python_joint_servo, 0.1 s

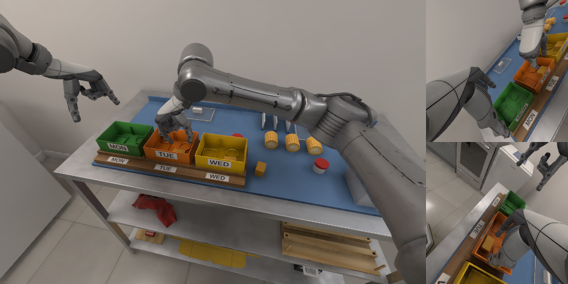R joints 79 26 -57 105 80 -81 14, 559 105 115, -4 -20 -98, 21 96 -21, 28, tips 13 19 134, 16 80 135, 7 48 70, -12 46 63. L joints 72 92 -55 123 97 -58 18, 584 323 210, 0 -1 -100, -82 57 0, 67, tips 9 6 134, 16 -106 136, 7 -47 80, -11 -44 71. Torso joints 632. Base. Head 0 42. Camera 139 4 487, 74 0 -67, 0 -100 0
right.servo_j([1.387, 0.462, -0.999, 1.840, 1.396, -1.411, 0.240])
right.gripper.move(0.028)
right.move_thumb(0.013, 0.019, 0.134)
right.move_index(0.016, 0.080, 0.135)
right.move_middle(0.007, 0.048, 0.070)
right.move_ring(-0.012, 0.046, 0.063)
left.servo_j([1.260, 1.601, -0.962, 2.147, 1.686, -1.021, 0.309])
left.gripper.move(0.067)
left.move_thumb(0.009, 0.006, 0.134)
left.move_index(0.016, -0.106, 0.136)
left.move_middle(0.007, -0.047, 0.080)
left.move_ring(-0.011, -0.044, 0.071)
torso.move(0.632)
base.move(0.000, 0.000, 0.000)
head.move(-0.002, 0.732)

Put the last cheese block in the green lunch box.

right.servo_j([1.356, 0.577, -0.946, 1.941, 1.409, -1.425, 0.299])
right.gripper.move(0.027)
right.move_thumb(0.013, 0.020, 0.134)
right.move_middle(0.007, 0.047, 0.078)
right.move_ring(-0.010, 0.045, 0.069)
left.servo_j([1.270, 1.569, -0.961, 2.199, 1.621, -1.021, 0.418])
left.gripper.move(0.056)
left.move_thumb(0.011, -0.003, 0.134)
left.move_index(0.016, -0.099, 0.135)
left.move_middle(0.006, -0.047, 0.080)
